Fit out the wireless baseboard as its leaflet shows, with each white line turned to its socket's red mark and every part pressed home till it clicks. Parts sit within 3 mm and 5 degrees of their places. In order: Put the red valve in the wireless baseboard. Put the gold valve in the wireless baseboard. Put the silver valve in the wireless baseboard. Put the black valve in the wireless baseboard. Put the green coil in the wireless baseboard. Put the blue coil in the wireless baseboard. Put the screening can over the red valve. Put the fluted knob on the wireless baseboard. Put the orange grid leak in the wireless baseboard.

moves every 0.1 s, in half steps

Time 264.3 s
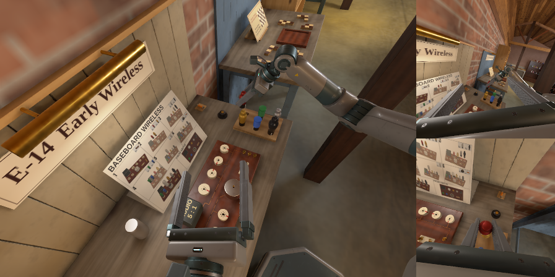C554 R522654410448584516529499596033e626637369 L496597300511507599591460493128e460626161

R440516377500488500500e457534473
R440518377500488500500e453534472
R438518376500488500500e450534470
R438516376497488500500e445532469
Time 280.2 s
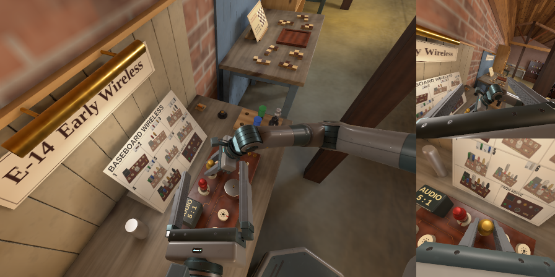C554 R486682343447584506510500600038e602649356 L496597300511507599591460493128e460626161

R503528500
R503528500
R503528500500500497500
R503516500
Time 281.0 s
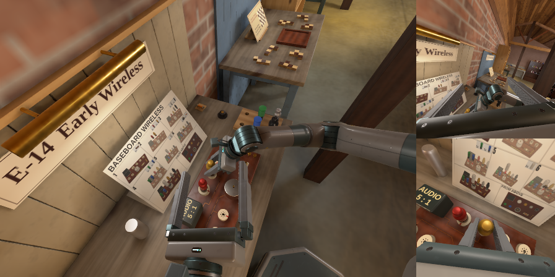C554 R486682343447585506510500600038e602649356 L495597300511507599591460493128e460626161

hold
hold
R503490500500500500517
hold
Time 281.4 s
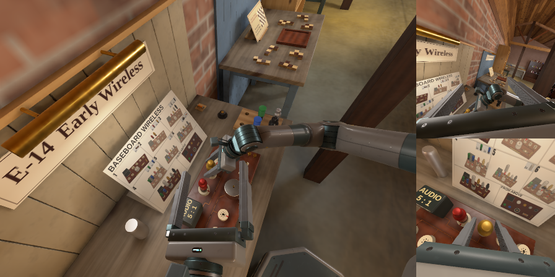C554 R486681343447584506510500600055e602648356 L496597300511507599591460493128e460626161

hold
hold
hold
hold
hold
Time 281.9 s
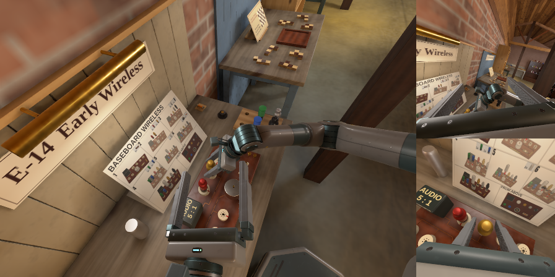C554 R486681343447585506510500600055e601648356 L496597300511507599591460493128e460626161

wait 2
R514478498
R530454498500502500500
R548422501500510497500
R563406505499520492500
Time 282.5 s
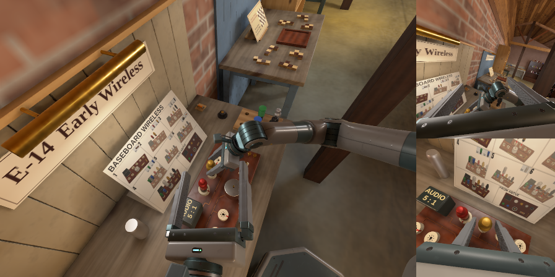C554 R490675343448585506512500599055e603646359 L496597300511507599591460493128e460626161

R574400516497530487500
R580410531497536485500e497450536
R578448563495538483500e519446543
R574488590495538483500e537456540
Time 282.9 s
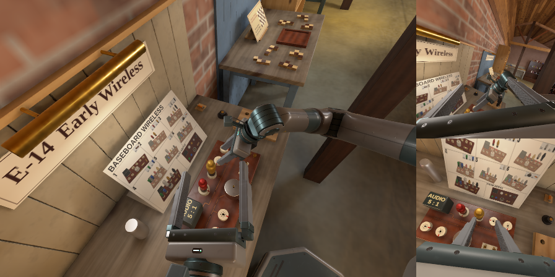C554 R502659348456588514530500595055e603639364 L496597300511507599591460493128e460626161

R566528612493538484500
R559546617493540487500
R554558615491540485500
R549562611493540487500
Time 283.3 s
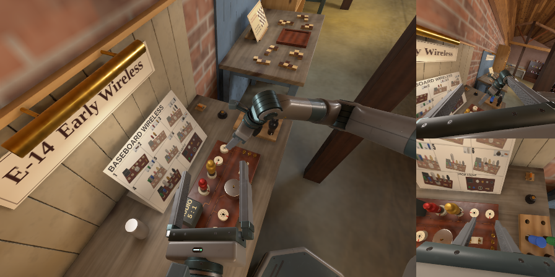C554 R513666367468593519552501586055e612636368 L496597300511507599591460493128e460626161

R545562606493540487500
R543560599492538488500
R537550584493532489500
R531538566493526492500
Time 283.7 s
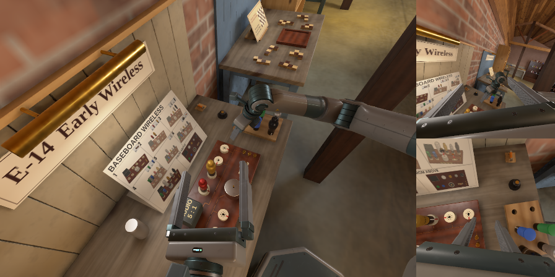C554 R521677385480596519570500572055e616636369 L496597300510507599591460493128e460626161

R520522539
hold
hold
R501498498
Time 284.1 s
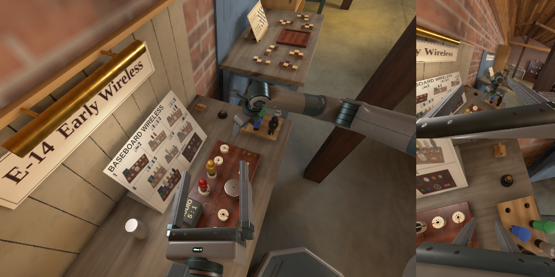C554 R523680390483597519574500567055e617636369 L496597300510507599591460493128e460626161

hold
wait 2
R500498497
hold
hold
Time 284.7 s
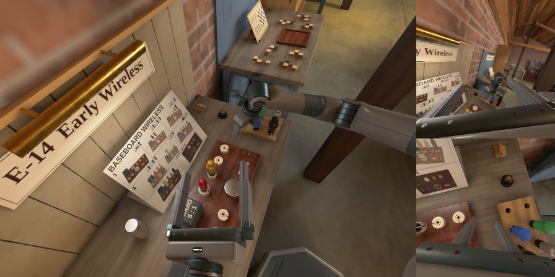C554 R523680390483597519574500567055e617636369 L496597300511507599591460493128e460626161

hold
R506476502500504500500
R514454508500508500500
R531434528500514500500
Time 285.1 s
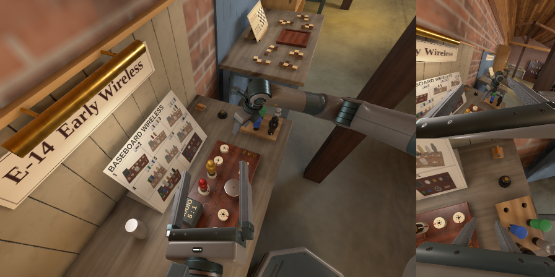C554 R524676391483597520576500565055e617634370 L496597300511507599591460493128e460626161

R551434549500516500500
R572448571500518500500
R584466581500520500500
R592484587500520500500
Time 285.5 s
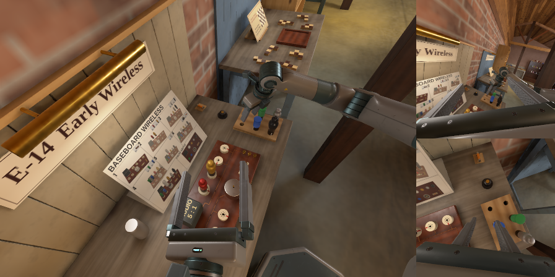C554 R536667403485597521583500556055e624629374 L496597300511507599591460493128e460626161

R592498587500520500500e565484509
R593504588501520498500e562486506
R592508587501520498500e559486504
R589508584501520498500e553484504
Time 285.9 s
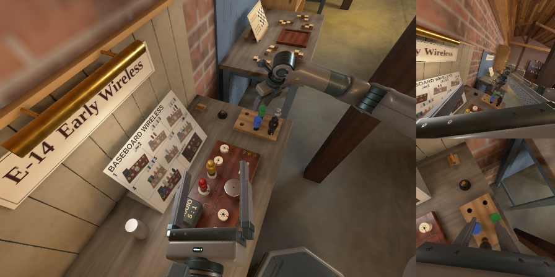C554 R550668416488597523588500547055e636626375 L496597300511507599591460493128e460626161

R582506579502518501500
R570504567502514501500
R558504552500512500500
R535502530
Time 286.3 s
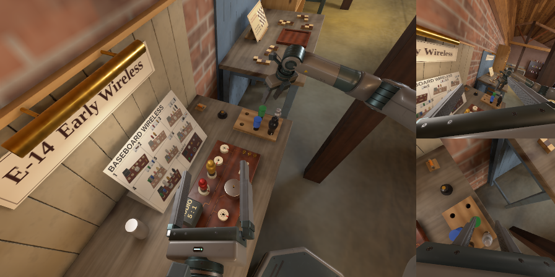C554 R564670430490597523592500538055e644623376 L496597300511507599591460493128e460626161

hold
hold
R500496497503500500500
hold
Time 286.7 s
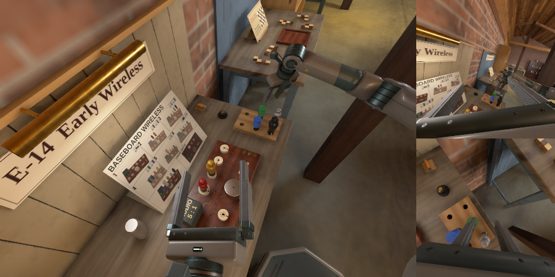C554 R564670431490597524593500537055e645622376 L496597300510507599591460493128e460626161

hold
R512476510
R521458522
R526442531
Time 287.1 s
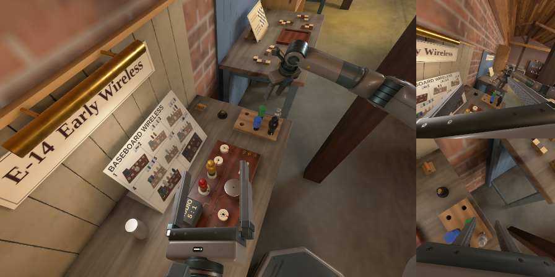C554 R567666433490596524593500537055e646621376 L496597300511507599591460493128e460626161

R525444530
R518460519
hold
R503492500
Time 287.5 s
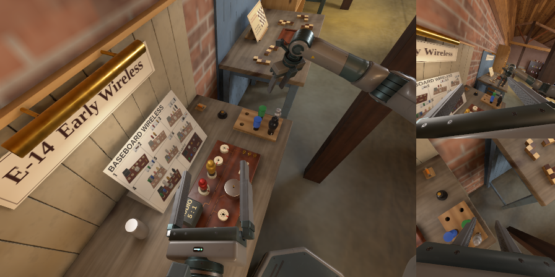C554 R569660437490597524593500537055e646617378 L496597300510507599591460493128e460626161

hold
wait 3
R502502478503504503500
R505508458507510503500
R509516435512516504500
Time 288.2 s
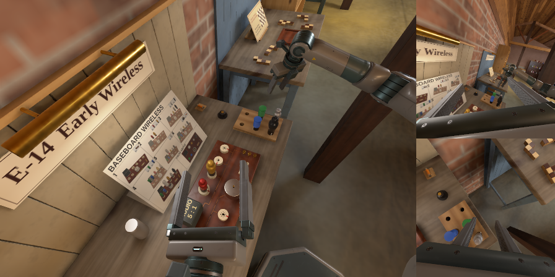C554 R569661434490596526594500535055e649617377 L496597300511507599591460493128e460626161

R510520421515520504500
R510530411516524505500
R512540409519526505500
R511558419519526505500
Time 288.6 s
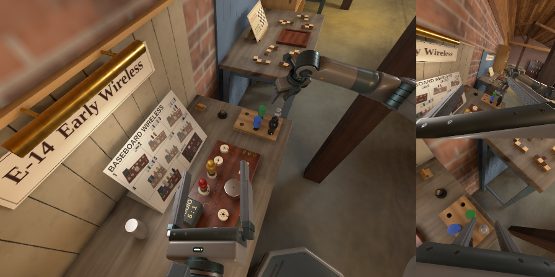C554 R571666420492592537597500522055e657621373 L496597300511507599591460493128e460626161

R509572438519526505500
R506582477519524502500
R504580511517522501500
R503568531513518500500
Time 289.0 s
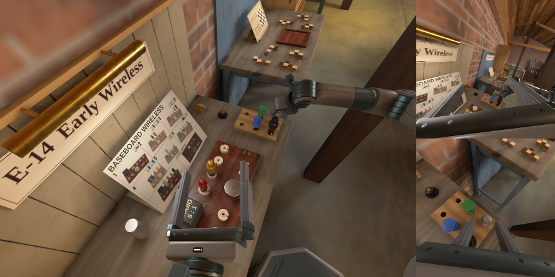C554 R572679414496587548600500508055e658630369 L496597300511507599591460493128e460626161

R502556532510512500500
R503540525
R503530518
R502516510
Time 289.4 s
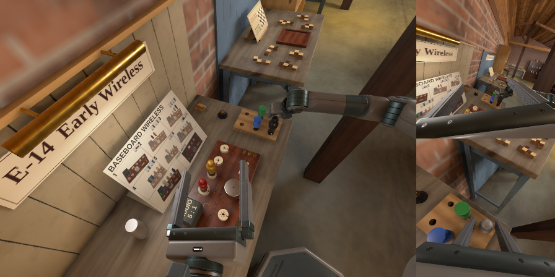C554 R572688420499585552600500502055e656634367 L496597300511507599591460493128e460626161

R500506503500500500500
hold
hold
hold
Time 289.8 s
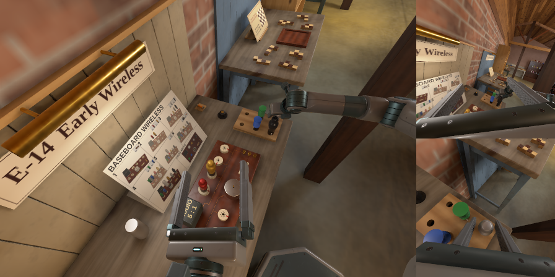C554 R572689420499585552600500502055e656634367 L496597300511507599591460493128e460626161

R501498498500500500460
R501498498500500500460
R501498498500500500460
R500498497500500500490
R500490497500500500490
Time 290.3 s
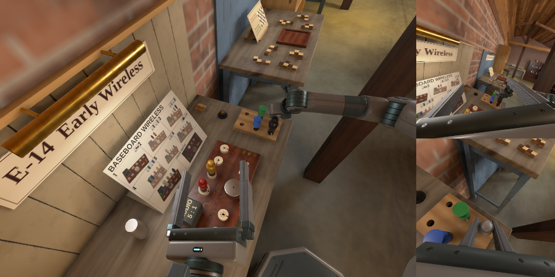C554 R572689420499585552600500502036e656634367 L496597300511507599591460493128e460626161

R500476497500500500490
R501456498500498500500
R501436498500492500500
R500424497500482500500
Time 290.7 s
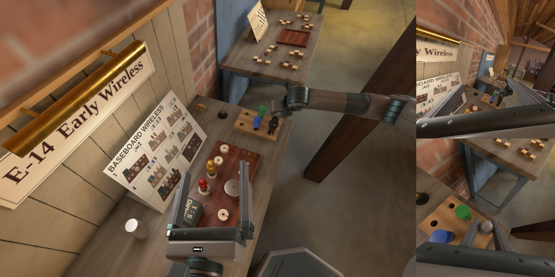C554 R572683420499585552600500504036e656632368 L496597300511507599591460493128e460626161

R495422496500470500500
R491424495500460500500
R486428492500454500500
R479430485499452502500
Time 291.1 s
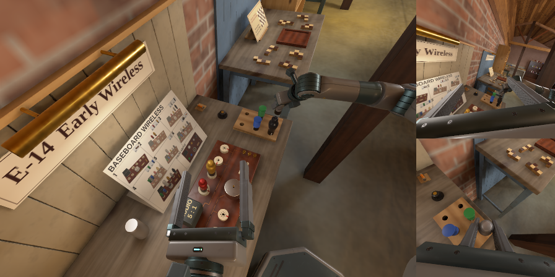C554 R571670420488585551597499524036e662623371 L496597300511507599591460493128e460626161

R470436476499452502500
R463444470499454502500
R455454461500454500500
R449462459500452500500
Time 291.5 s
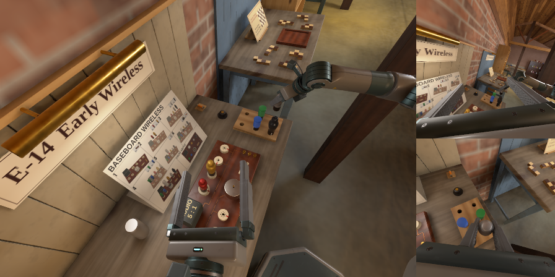C554 R565661415474586545586500550036e665617372 L496597300510507599591460493128e460626161

R445470453500452500500
R442478451499452502500
R441486449500454503500
R441490449502452501500
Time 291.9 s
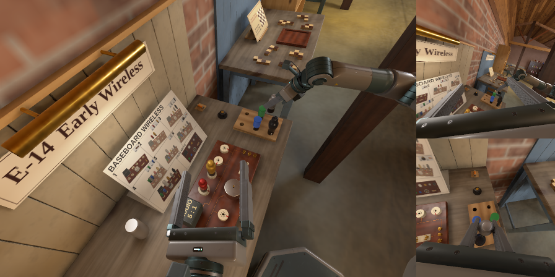C554 R556657409464586537571500570036e663616373 L496597300510507599591460493128e460626161

R441494449500452500500
R442496448500452500500
R442498448499454502500
R443498446499454502500
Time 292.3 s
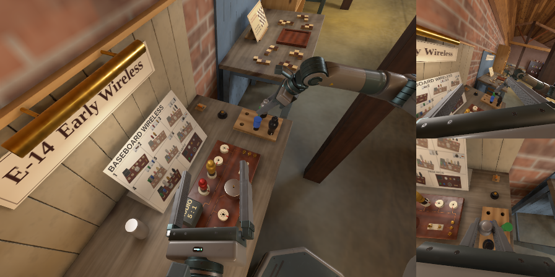C554 R544656399454586524545499589036e658618374 L496597300510507599591460493128e460626161

R443498446500454500500
R445498448500452500500
R443498446500452500500
R445498448500452500500
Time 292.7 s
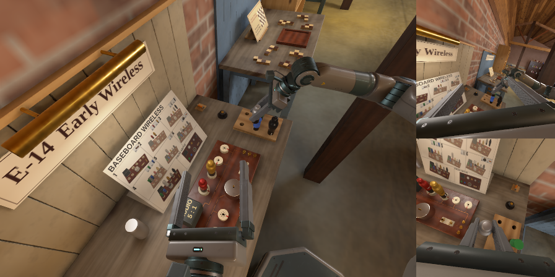C554 R535657392450586512522500598036e650620375 L496597300510507599591460493128e460626161

R446500446499454502500
R447498447499454502500
R447500447499454502500
R446500446500452500500
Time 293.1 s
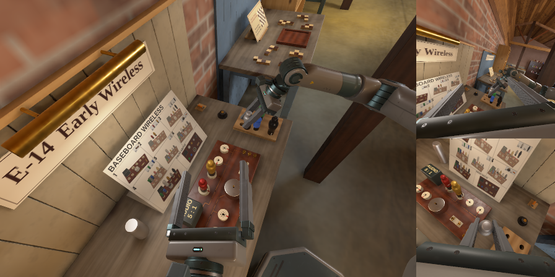C554 R524657382448585495490500599036e641623376 L496597300510507599591460493128e460626161

R447498447502452501500
R447500447502452501500
R449500449500454500500
R449502449500454500500
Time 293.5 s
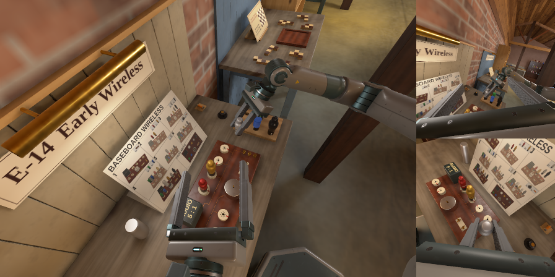C554 R515657373452585480462500592036e628624376 L496597300510507599591460493128e460626161

R450504447500454500500
R452508448500454500500
R453512450500454500500
R454518452502454501500
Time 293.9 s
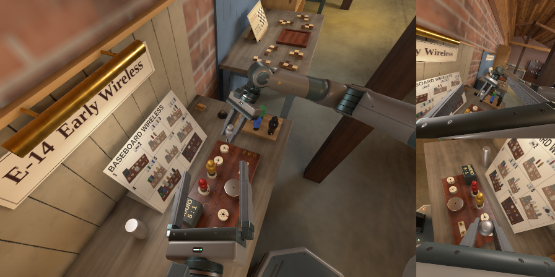C554 R506659365459585467438500578036e615625375 L496597300510507599591460493128e460626161

R455526454502454501500
R461534459502454501500
R468542464500454500500
R475548470500454500500
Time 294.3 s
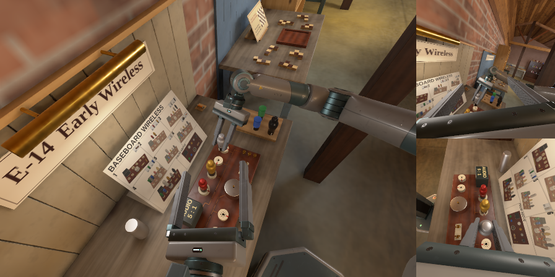C554 R499665357470585458418500558036e601625372 L496597300510507599591460493128e460626161

R485552477500458500500
R494546485502464501500
R500538490502472501500
R502526494502482501500
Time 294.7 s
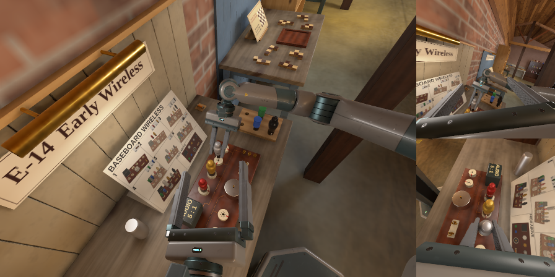C554 R496673354480585452407500537036e593626368 L496597300510507599591460493128e460626161

R503512497501490498500
R503504500
hold
hold
